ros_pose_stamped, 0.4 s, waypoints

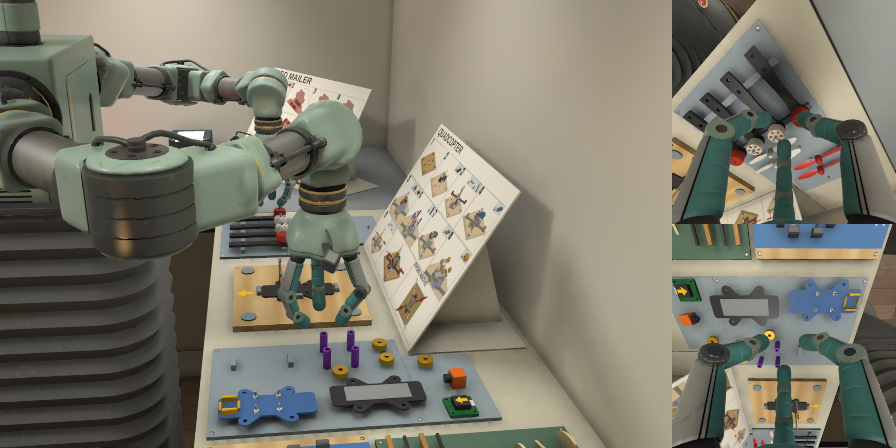R 450 -296 128, 0 1 -100, -87 49 0, 40, tips 0 -28 147, 24 14 147, -24 14 146. L 403 337 67, 1 -2 -100, 13 99 -2, 35, tips 0 26 147, 22 -13 147, -22 -13 146. Base. Camera 364 -1097 572, 12 92 -37, 99 -12 2
right_pose: {position: {x: 0.4504, y: -0.2959, z: 0.1285}, orientation: {x: -0.504, y: 0.864, z: 0.001, w: 0.003}}
right_gripper: {position: 0.0401}
right_thumb: {thumb_x: 0.0000, thumb_y: -0.0279, thumb_z: 0.1468}
right_index: {index_x: 0.0244, index_y: 0.0141, index_z: 0.1466}
right_middle: {middle_x: -0.0242, middle_y: 0.0142, middle_z: 0.1464}
left_pose: {position: {x: 0.4027, y: 0.3375, z: 0.0674}, orientation: {x: 0.067, y: 0.998, z: -0.009, w: 0.006}}
left_gripper: {position: 0.0349}
left_thumb: {thumb_x: 0.0000, thumb_y: 0.0255, thumb_z: 0.1466}
left_index: {index_x: 0.0219, index_y: -0.0127, index_z: 0.1467}
left_middle: {middle_x: -0.0222, middle_y: -0.0126, middle_z: 0.1465}
base: {forward: 0.0000, left: 0.0000, turn_left: 0.000}

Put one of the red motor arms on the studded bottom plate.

right_pose: {position: {x: 0.4506, y: -0.2955, z: 0.1285}, orientation: {x: -0.503, y: 0.864, z: 0.001, w: 0.003}}
right_gripper: {position: 0.0399}
right_thumb: {thumb_x: 0.0000, thumb_y: -0.0280, thumb_z: 0.1468}
right_index: {index_x: 0.0244, index_y: 0.0142, index_z: 0.1465}
right_middle: {middle_x: -0.0243, middle_y: 0.0143, middle_z: 0.1463}
left_pose: {position: {x: 0.4159, y: 0.3552, z: 0.0620}, orientation: {x: -0.007, y: 1.000, z: -0.001, w: 0.001}}
left_thumb: {thumb_x: 0.0000, thumb_y: 0.0256, thumb_z: 0.1466}
left_index: {index_x: 0.0218, index_y: -0.0131, index_z: 0.1467}
left_middle: {middle_x: -0.0224, middle_y: -0.0126, middle_z: 0.1464}
base: {forward: 0.0001, left: 0.0000, turn_left: 0.000}
